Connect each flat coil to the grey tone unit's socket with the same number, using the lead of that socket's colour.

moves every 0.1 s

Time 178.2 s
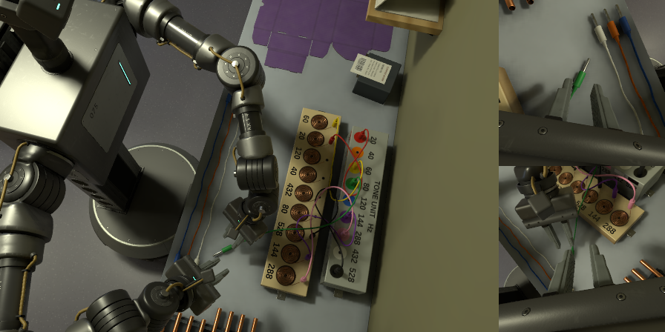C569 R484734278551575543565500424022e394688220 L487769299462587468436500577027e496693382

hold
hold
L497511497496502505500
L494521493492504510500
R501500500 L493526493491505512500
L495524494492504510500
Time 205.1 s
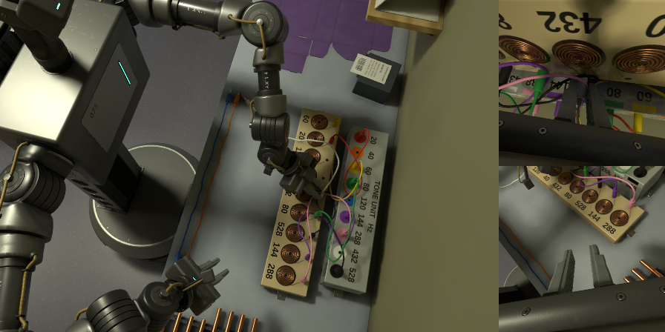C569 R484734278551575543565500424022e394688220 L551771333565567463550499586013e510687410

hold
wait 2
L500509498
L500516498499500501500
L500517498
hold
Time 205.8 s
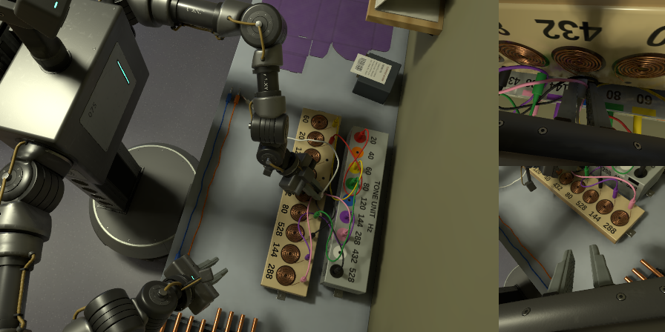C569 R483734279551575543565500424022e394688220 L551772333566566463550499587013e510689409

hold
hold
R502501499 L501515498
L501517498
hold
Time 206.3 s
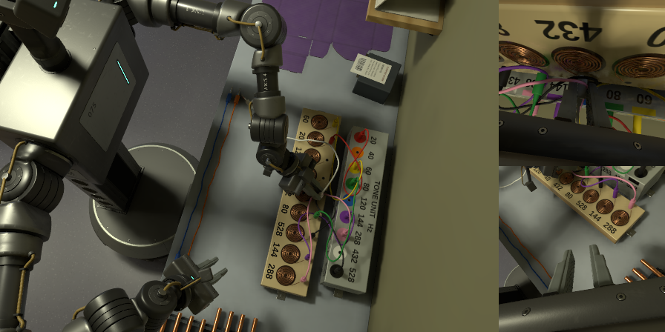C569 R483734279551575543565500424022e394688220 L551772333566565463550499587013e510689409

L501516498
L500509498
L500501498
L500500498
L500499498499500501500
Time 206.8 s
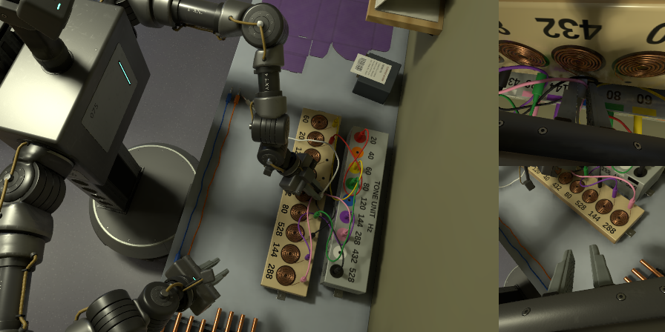C569 R484734278551575543565500424022e394689220 L551772333565567464550499587013e510688409

hold
hold
hold
L500500498499501500510
L500501498499501500509
hold
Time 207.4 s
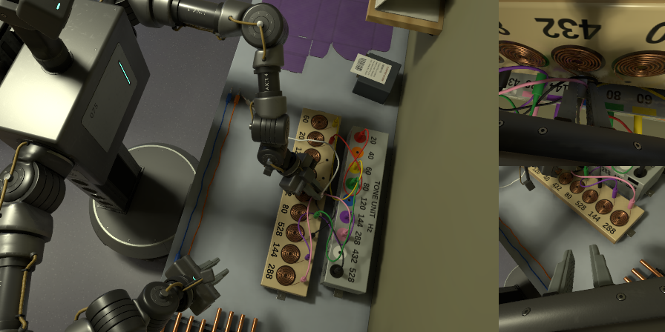C569 R484734278551575543565500424022e394688220 L551772333565567464550498586020e510688409

L499500499
L492488505e500487504
L484473509e499474508
L480456512499500500500e498464512
L481448513499498501500e495459513
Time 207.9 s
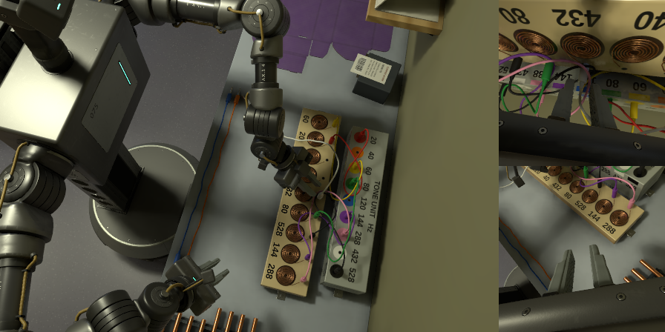C569 R484734278551575543565500424022e394688220 L546763335565566462551500586022e510680412

L483445520496493506500e495459520
L486450528492487511500e495461528
L488462533488483514500
L491474535487481516500
L492483535486480517500
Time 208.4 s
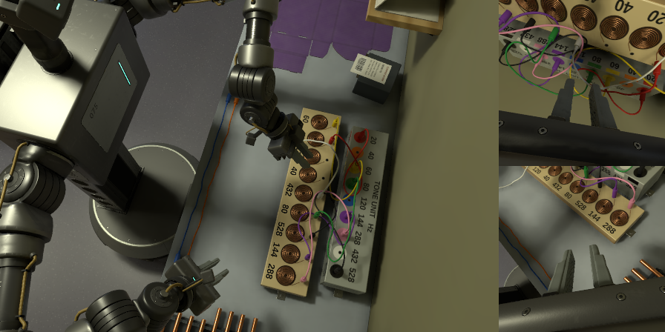C569 R484734278551575543565500424022e394688220 L539741348560572465530520593022e508663426

L493487535486479517500
L492489534486479517500
L492490533487479517500
L492491533487480517500
L492492533486480517500e495497541
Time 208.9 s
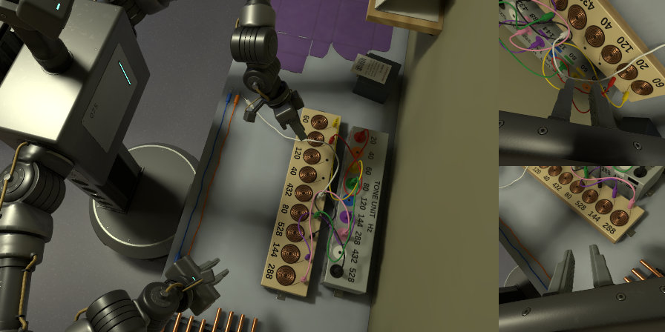C569 R484734278551575543565500424022e394688220 L535735365550580467486545588022e508661445

L492494533486480517500e494500543
L492494532486480517500
L492496532486480517500
L492496532486480517500
L492498531487480517500
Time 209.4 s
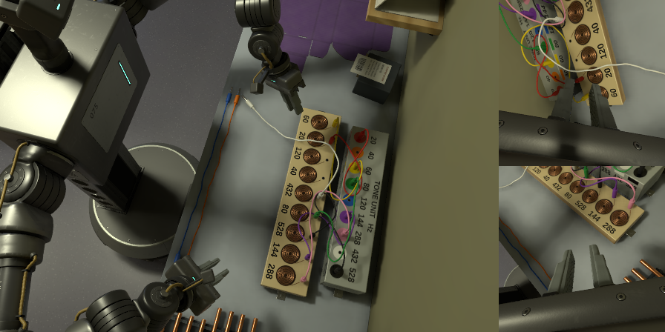C569 R484734278551575543565500424022e394688220 L531733381538584462444554563022e504664468

L493498531487480517500
L492499530486480517500
L493499529487481515500
L495500519492488510500
L498500508
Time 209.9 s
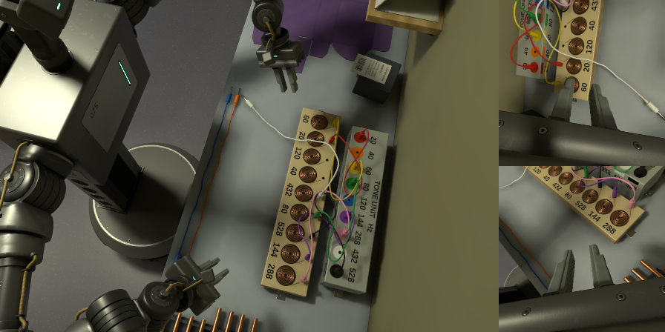C569 R484734278551575543565500424022e394688220 L528732395530584455417546531022e498670487

hold
L500500498500500500500
hold
hold
L500500501 B500500505
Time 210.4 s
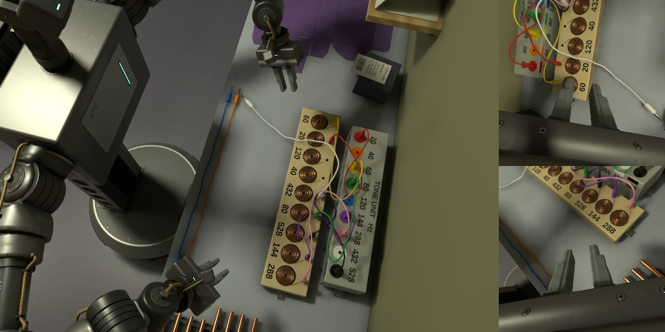C569 R484734278551575543565500424022e394688220 L528732395529584454416545529022e498670487

B500500519
B500500537
R501500502 L501500502 B500500550
L500500504 B500500550
B500500541
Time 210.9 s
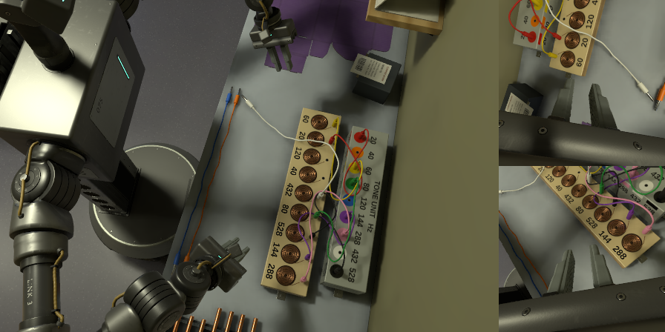C569 R497734293544575550574500433022e416688222 L525732415535584458412545517022e482670502

L499500499 B500500522
R499500497
L500499496
hold
hold
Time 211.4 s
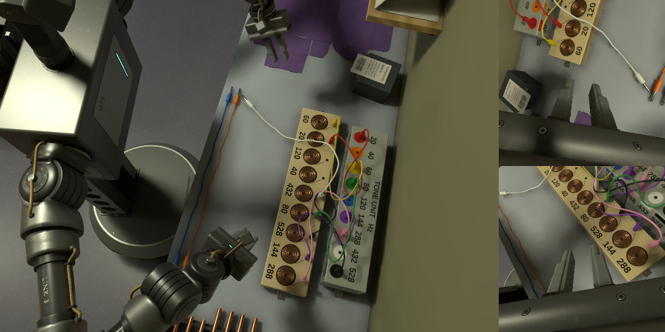C569 R500734297543575551577500436022e422688223 L523732419537584460412545514022e478670505

hold
hold
hold
R501506526499491500500 L495501511494492505500
R503512553497482500500 L490503524487484511500
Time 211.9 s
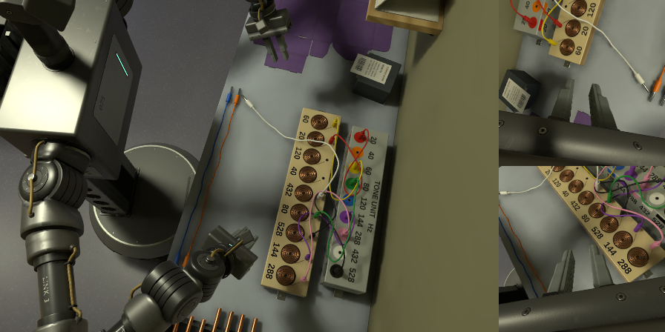C569 R501735299541575553579500439022e425688224 L522732420536584459411544510022e477671507

R504515570496477500500 L487505532483480514500
R505514570496477500500e562492531 L488505533483480514500
R504515567496477500500 L487503530483480514500
R502516565496477500500 L486502528483480514500
R502516565496477500500 L487502529483480514500
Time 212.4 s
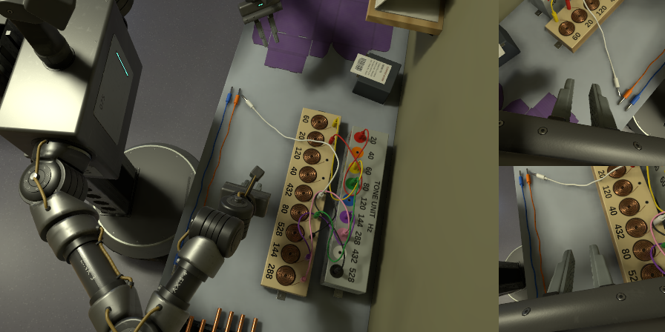C569 R503743334518579559597497475022e457685241 L516734436533578447407517468022e459682524

R503515567497476500500 L489503529485481513500
R504515567497476500500e551498559 L493502520490488509500
R503516566496477500500
R504515563496477499500 L500500500499499500500
R504515563497477500500 L500500498
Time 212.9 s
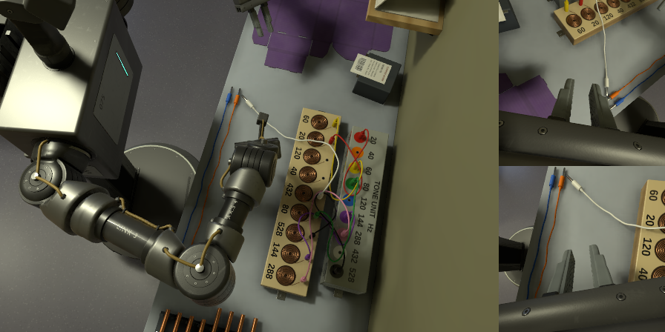C569 R505751367493583556599497516022e482685272 L513734444533574442413500450022e449687530

R504515564497477500500
R503516565496477499500e522495586
R501518564496478499500
R499521562497480499500
R493529557498484500500
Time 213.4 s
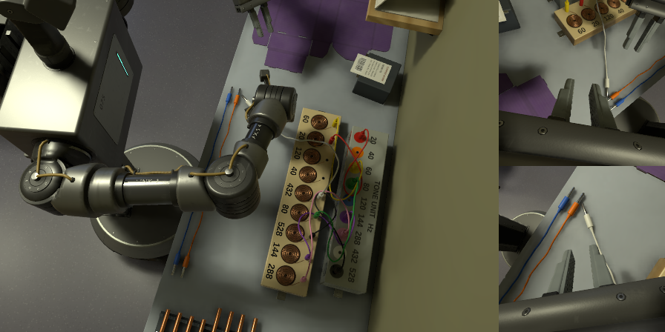C569 R506760399473586544585499553022e492685314 L513735444534574442413500450022e449688530

R488534549498489500500
R490524530499494499500
R495510512
hold
hold
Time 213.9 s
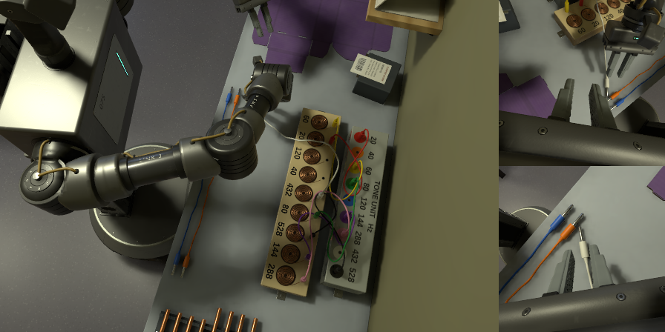C569 R503769412469587539578500562022e491690332 L513735444534574442413500450022e449688530

hold
R498511503505501504500
R496521505510501508500
R496526503512501510500
R498523502510501508500
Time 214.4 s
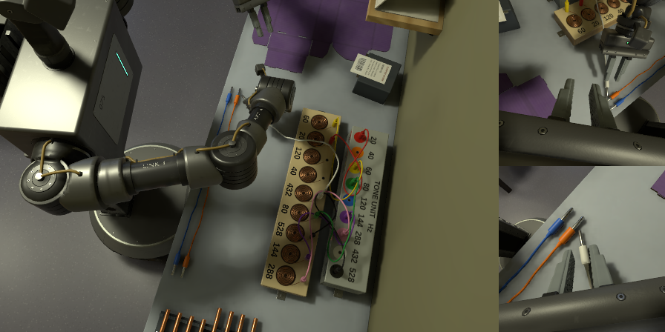C569 R501775414463579548579500561022e492700329 L513735444534574442413500450022e449688530

R498519502506501505500
R498515502503501502500
R499512501
R500511499
R501507499
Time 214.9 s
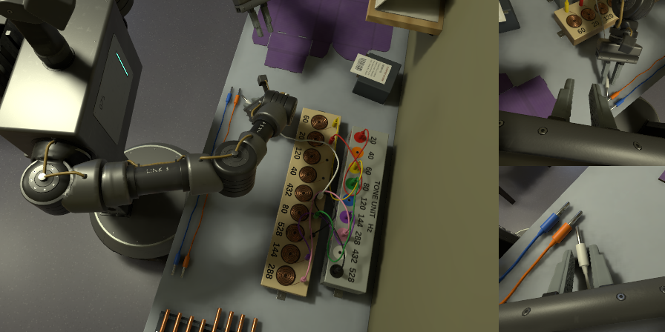C569 R501783414460574553580500560022e492708328 L513735444534574442413500450022e449688530

hold
R500502500
hold
hold
R500502500500500500478
hold
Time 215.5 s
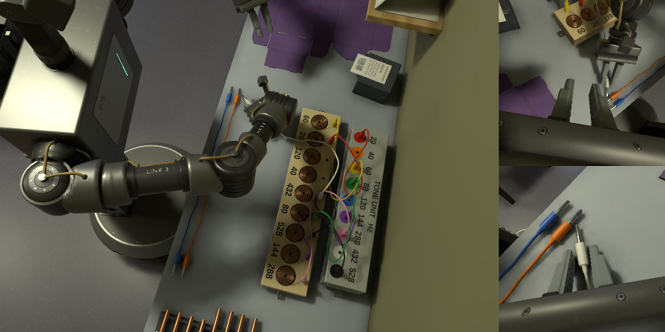C569 R501783414460574554580500560022e492708328 L513735444534574442413500450022e449688530

hold
hold
hold
hold
R501493499
R502475497499499499500
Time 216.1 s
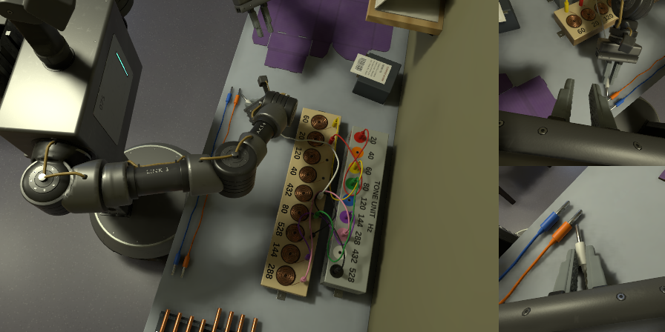C569 R501782414460574554580500560012e492708328 L513735444534574442413500450022e449688530

R506460488497498496500
R511457474494497492500e503452483
R518461458492495488500
R524468447490493484500
R528473441488493482500
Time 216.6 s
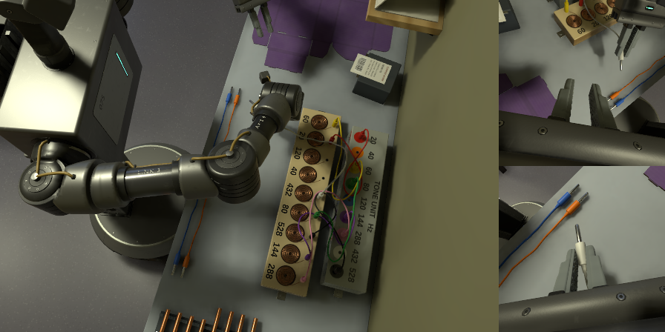C569 R508764399469585543575494566012e493686319 L513734444534574442413500450022e449687530

R529476438487493481500
R530476437487493481500
R530477437486492481500
R530477437486492481500
R530478437486492481500e484463481
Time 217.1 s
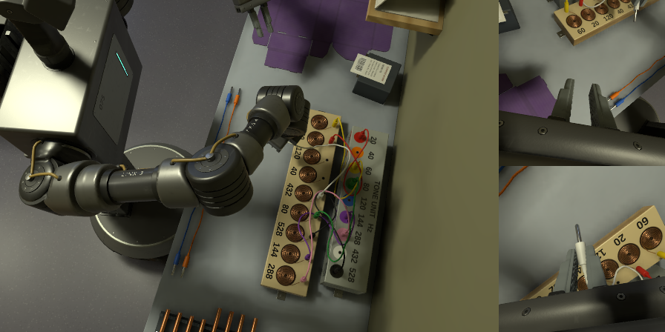C569 R523753368496598520563487577012e487665307 L513735444534574442413500450022e449687530

R531478436487493480500e483466479
R531479436487493480500e484471478
R532480436487493480500e484476477
R532481436486492480500
R532481436486492480500e487491470
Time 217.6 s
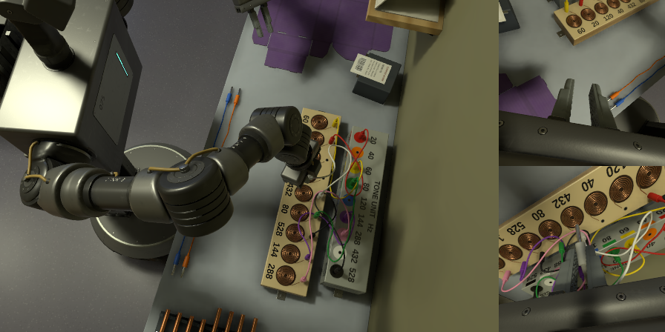C569 R538742336528596499547487587012e479651296 L513735444534574442413500450022e449688530

R532481436486492480500e489499464
R532483436487493480500e491511456
R531485436487493479500e491518452
R531492437487493480500e490522453
R529504441487493481500e491530455
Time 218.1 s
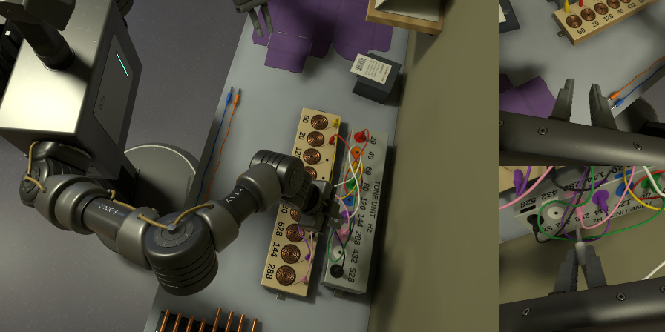C569 R556735301562576483530496595012e474656274 L513734444534574442413500450022e449687530

R522522454490495485500e496538463
R513540473494497491500e502546472
R506545488497498495500
R502536497499499498500
R500520501
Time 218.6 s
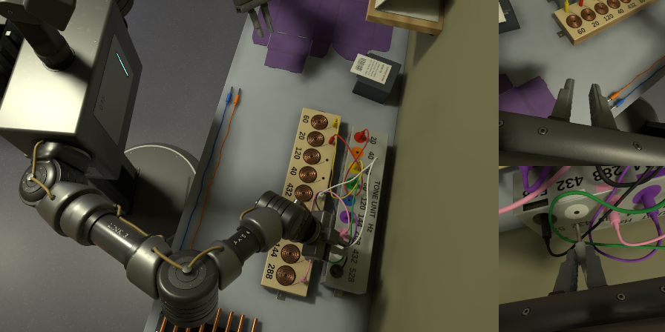C569 R561751290572567480526500597013e474674262 L513735444534574442413500450022e449687530

R499508502
hold
hold
hold
hold
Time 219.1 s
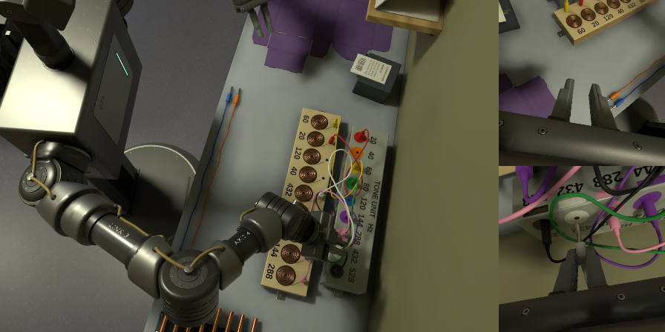C569 R560753291572567481526500597013e475675262 L513735444534574442413500450022e449687530

hold
R500499501
hold
hold
hold
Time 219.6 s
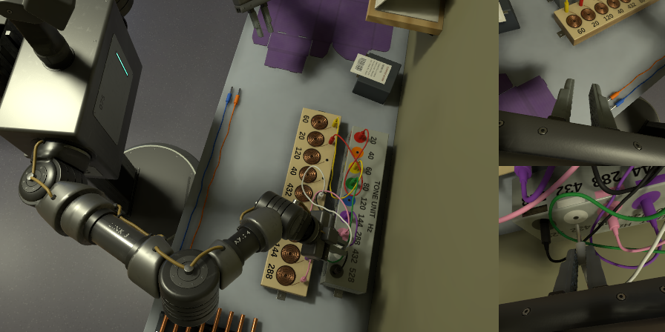C569 R560752291572567481526500597013e475675263 L513735444534574442413500450022e449687530

hold
R501501500
R502504500
R501507501
R500509500
R500511500
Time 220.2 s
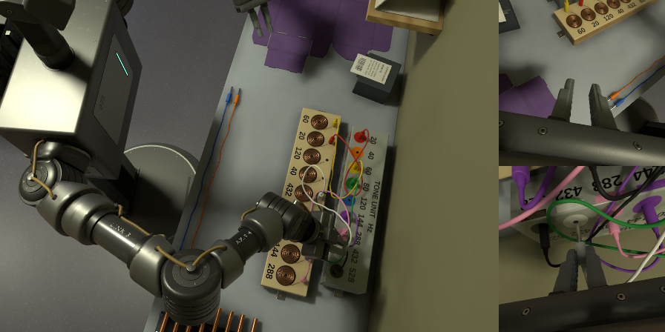C569 R561755291572567481526500597012e475677263 L513735444534574442413500450022e449687530

R500513499
R500515500
R500515500
R500511500
hold
